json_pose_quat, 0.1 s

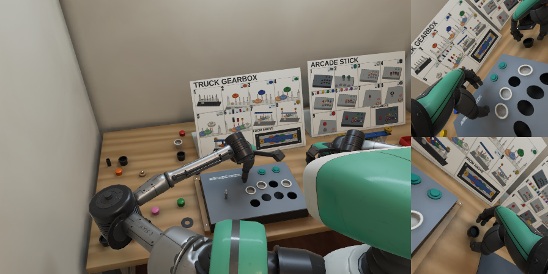R 592 -54 43, 0 0 -100, 95 30 0, 47, tips 15 16 124, 24 78 125, 6 78 125, -10 40 66, -22 39 60. L 513 181 89, 3 0 -100, -99 13 -3, 53, tips 15 -11 124, 24 -80 126, 6 -78 126, -10 -40 66, -22 -39 59. Base. Camera -183 212 789, 77 11 -63, 12 -99 -2
{"right": {"position": [0.592, -0.054, 0.043], "rotation": [0.002, -0.592, -0.806, 0.000], "gripper": 0.047, "thumb": [0.015, 0.016, 0.124], "index": [0.024, 0.078, 0.125], "middle": [0.006, 0.078, 0.125], "ring": [-0.010, 0.040, 0.066], "little": [-0.022, 0.039, 0.060]}, "left": {"position": [0.513, 0.181, 0.089], "rotation": [0.012, -0.658, 0.753, -0.012], "gripper": 0.053, "thumb": [0.015, -0.011, 0.124], "index": [0.024, -0.080, 0.126], "middle": [0.006, -0.078, 0.126], "ring": [-0.010, -0.040, 0.066], "little": [-0.022, -0.039, 0.059]}, "base": [0.000, 0.000, 0.000]}

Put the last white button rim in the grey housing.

{"right": {"position": [0.593, -0.054, 0.042], "middle": [0.006, 0.079, 0.125], "little": [-0.021, 0.039, 0.060]}, "left": {"position": [0.538, 0.230, 0.090], "rotation": [0.008, -0.691, 0.723, -0.010], "gripper": 0.048, "thumb": [0.015, -0.015, 0.124], "index": [0.024, -0.078, 0.126], "middle": [0.007, -0.078, 0.126], "little": [-0.021, -0.039, 0.059]}}
